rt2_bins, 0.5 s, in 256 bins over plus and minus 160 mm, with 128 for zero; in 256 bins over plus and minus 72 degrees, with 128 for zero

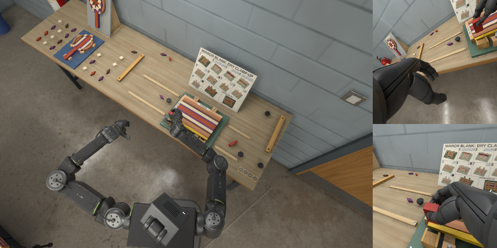R 684 52 154, 38 56 -73, 87 -49 7, 12, tips 12 27 104, 20 51 105, 6 51 105, -9 36 47, -19 36 43. L 522 290 231, 0 0 -100, -100 0 0, 40, tips 13 -13 105, 20 -66 105, 6 -65 105, -8 -34 55, -18 -33 50. Base. Camera 104 -97 1355, 39 4 -92, 8 -100 0

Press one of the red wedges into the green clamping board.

0 129 133 105 120 131 128 255 128 130 127 128 127 128 127 127 128 128 128 128 128 128 128 128 128 128 128 128 128 128 128 128 128 128 128 128 128 128 128 128 128 128 128 128 128 128 128 128
